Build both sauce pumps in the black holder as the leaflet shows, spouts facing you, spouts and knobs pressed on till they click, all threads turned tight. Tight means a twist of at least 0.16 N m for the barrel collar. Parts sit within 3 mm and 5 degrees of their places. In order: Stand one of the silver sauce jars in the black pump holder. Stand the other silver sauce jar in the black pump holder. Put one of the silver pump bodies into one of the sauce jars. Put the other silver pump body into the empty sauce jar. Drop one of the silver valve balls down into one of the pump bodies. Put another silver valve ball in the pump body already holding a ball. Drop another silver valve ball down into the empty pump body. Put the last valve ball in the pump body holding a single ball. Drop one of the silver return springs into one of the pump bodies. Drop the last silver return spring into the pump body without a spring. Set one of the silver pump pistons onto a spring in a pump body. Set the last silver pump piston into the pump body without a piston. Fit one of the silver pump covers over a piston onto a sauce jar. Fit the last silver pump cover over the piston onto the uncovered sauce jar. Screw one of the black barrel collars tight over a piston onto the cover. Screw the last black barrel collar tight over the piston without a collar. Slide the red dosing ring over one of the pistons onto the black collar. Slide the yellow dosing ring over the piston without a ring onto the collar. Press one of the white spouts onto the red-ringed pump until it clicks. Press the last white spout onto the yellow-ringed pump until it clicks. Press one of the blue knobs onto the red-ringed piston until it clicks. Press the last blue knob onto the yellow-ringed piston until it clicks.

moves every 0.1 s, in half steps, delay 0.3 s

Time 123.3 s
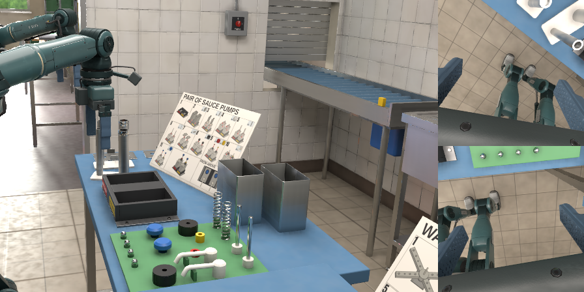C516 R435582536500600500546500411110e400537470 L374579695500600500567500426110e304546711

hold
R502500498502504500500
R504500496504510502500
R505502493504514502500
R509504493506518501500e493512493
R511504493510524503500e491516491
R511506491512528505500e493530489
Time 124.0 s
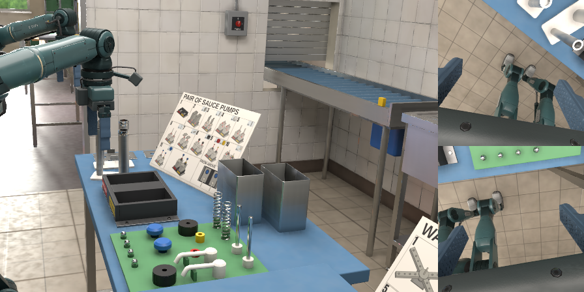C516 R435582535499600502542502409110e400538469 L374579695500600500568500426110e304546711

R513510493513532507500e497536490
R516512495513534509500e499538492
R516512497515538511500e499544492
R518514502517540512500e504548496
R519518508517538514500e510546501
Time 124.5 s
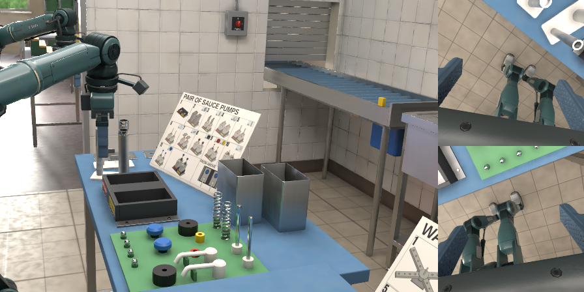C516 R439584533496599513517513402110e398545467 L374579695500600500568500426110e304546711

R520520516516538519500e514554505
R520520524514538521500e521554512 Le498494498
R521522532514538523500e526552520
R520518542512536523500e530550525 Le502504500
R519518551510532525500e537540533
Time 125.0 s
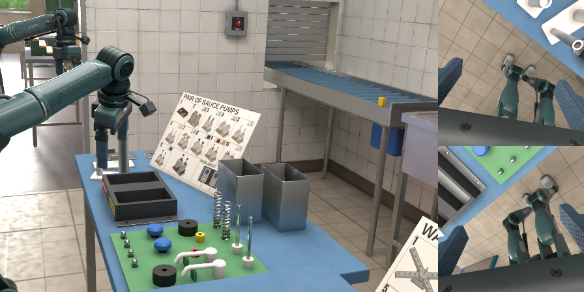C516 R444588536490595530478527406110e400558466 L374578695500600500568500426110e304546711

R520512560506528526500e544536540 L500502500
R518508567502526524500e546530546
R516506571498524522500e547518548
R515504573494524523500e549506554
R514500571488524519500e549496558
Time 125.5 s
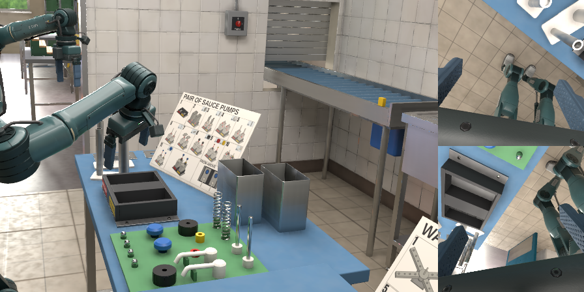C516 R449593549479588543444525421110e410571475 L374579695500600500568500426110e304545711

R516498567483524516500e548488560
R516494563481524512500e543478558
R514492561477522508500e542466560
R513488555476522502500e535458555
R514484549476524498500e529454552
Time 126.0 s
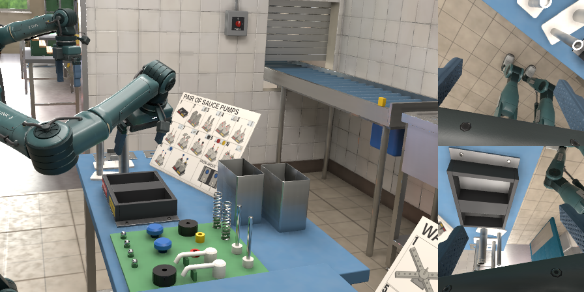C516 R453593569473588539424505435110e424572490 L374579695500600500568500426110e304545711

R516480541476524496500e525454552
R515478535475524494500e521450550 Le498500500
R517478531477524492500e514450545
R516476525479524488500e510448541
R518474518481522488500e505452536
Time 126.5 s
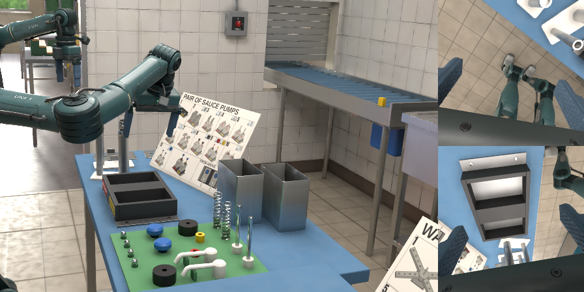C516 R457589582479595522412491454110e433561506 L374579695500600500568500426110e304545711

R517474512483522488500e501456528
R515476509485520487500e498460522
R513480507489516489500e498466520
R511482505491512491500e497472516
R508486503493510493500e497480510
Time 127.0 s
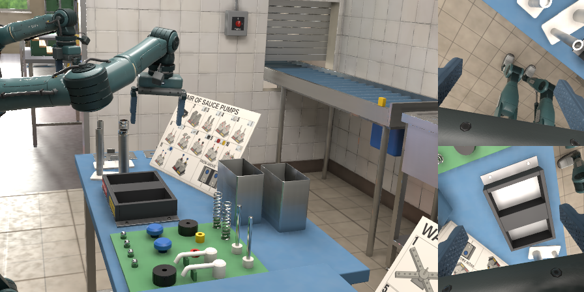C516 R462583588493600506403494476110e435547517 L374579695500600500568500426110e304545711

R506490501495506494500e499488508
Re501494506
hold
R500500500500500500500
hold
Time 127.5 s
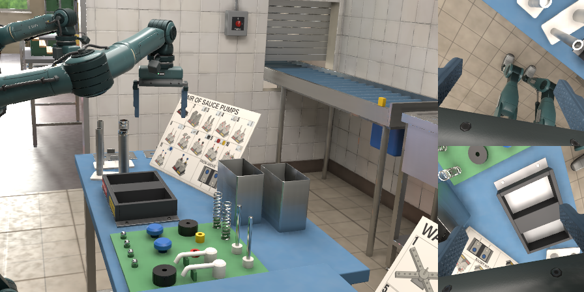C516 R464579589500600500401500485110e435541521 L374579695500600500568500426110e304546711

hold
B502499501
B507495505
B515488510
B524481516
B532476521
B537472524
B541470527
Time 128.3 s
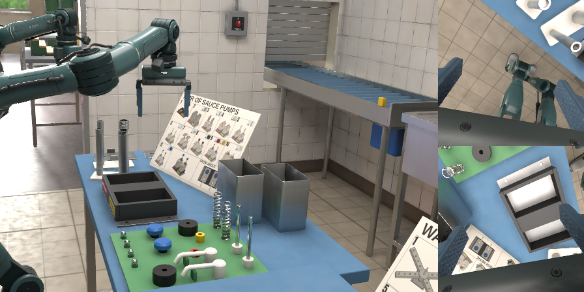C516 R467578590500600500401500484110e439540522 L376579695500600500569500427110e306545710

B543468529
B544467529
B542468528
B539471526
B534475522
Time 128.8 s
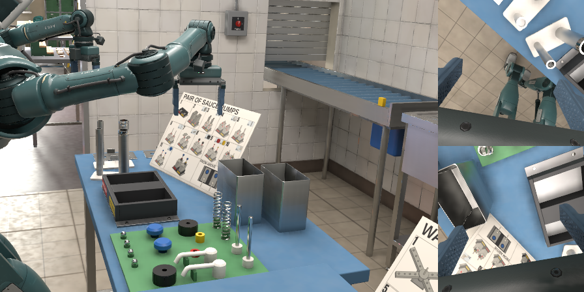C516 R492578600500600500403500475110e470540530 L390579696500600500575500434110e319545704

B528480518
B520485514
B512491508
hold
hold
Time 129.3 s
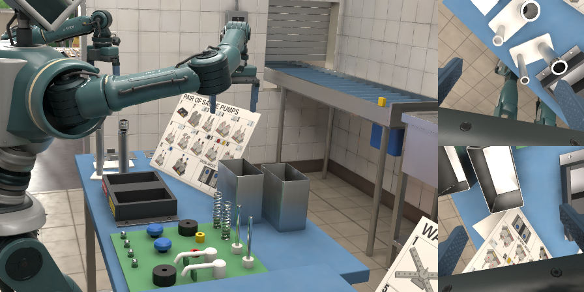C516 R514579612500600500406500466110e499540540 L405579698500600500581500441110e332545700

R498514498 B500500500
R500534498
R502558496
R500570496
R497576494500502500500
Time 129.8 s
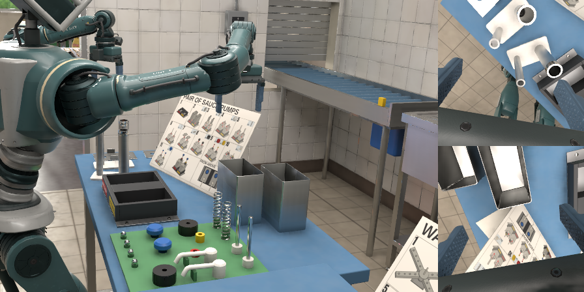C516 R517579614500600500407500464110e503541542 L406579699500600500582500443110e334545699

R499574494
R500558496
R500538498
R500518498
hold
